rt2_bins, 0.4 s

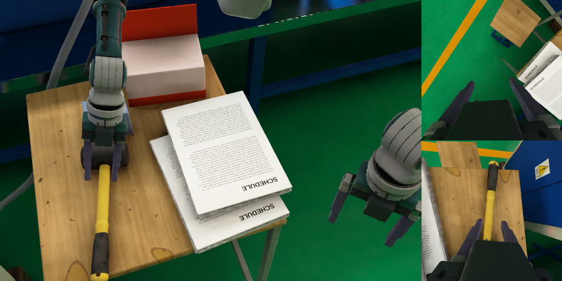R 361 -207 94, 38 -3 -93, 53 -81 24, 42. L 309 288 213, 0 0 -100, 0 -100 0, 80. Camera 693 216 848, -54 -28 -80, -45 89 0

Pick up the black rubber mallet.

0 130 128 100 128 128 128 121 128 128 128 128 128 128 0
